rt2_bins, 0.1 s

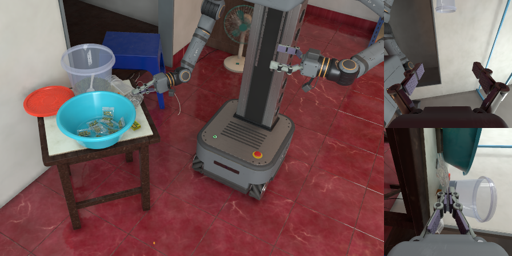R 384 -411 546, 86 -50 -13, 11 -6 99, 2. L 367 145 912, 15 -99 0, 99 15 0, 106. Camera 1461 429 1538, -67 -34 -66, -50 86 6

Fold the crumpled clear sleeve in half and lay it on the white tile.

0 128 128 125 128 128 128 244 128 128 128 128 128 128 0
